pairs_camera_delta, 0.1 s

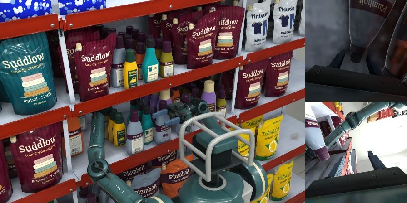R 34 75 1702, -80 27 -53, 60 38 -71, 70. L -362 -41 1928, -62 -37 69, -78 29 -55, 64. Base. Camera 2121, 0 -88 -47

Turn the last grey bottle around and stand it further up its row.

R: position x=+0 y=+0 z=+0 | L: position x=+0 y=+0 z=+0 rotation rx=+0.2 ry=+0.2 rz=-0.4 grip=-40 | base forward=+0 left=+0 turn_left=+0.0
